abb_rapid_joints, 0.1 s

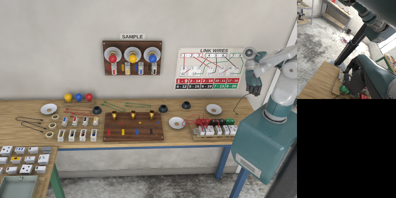R joints 112 86 -113 100 -57 116 62, 307 -403 1069, -12 -4 -99, -77 63 7, 0, tips 17 39 106, 19 52 108, 6 45 62, -11 43 56, -22 42 51. Torso joints 753. Base. Camera -174 769 1916, 59 -51 -63, -63 -77 3
MoveAbsJ [112.0,85.8,-113.0,100.1,-57.0,116.2,62.1], vmax, fine, tool0;
g_MoveTo 0.0;
Set_thumb [17.2,38.9,106.1];
Set_index [19.2,52.4,107.8];
Set_middle [6.3,45.4,62.3];
Set_ring [-10.5,42.9,55.7];
Set_little [-22.2,42.2,50.8];
Set_torso [753.5];
Set_base [0.0,0.0,0.0];

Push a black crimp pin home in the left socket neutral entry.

MoveAbsJ [121.1,84.5,-121.9,99.9,-56.1,116.2,62.2], vmax, fine, tool0;
Set_thumb [21.8,64.4,85.6];
Set_index [25.1,27.2,86.5];
Set_middle [6.3,44.6,62.9];
Set_ring [-10.7,43.2,55.6];
Set_little [-21.8,42.2,50.7];
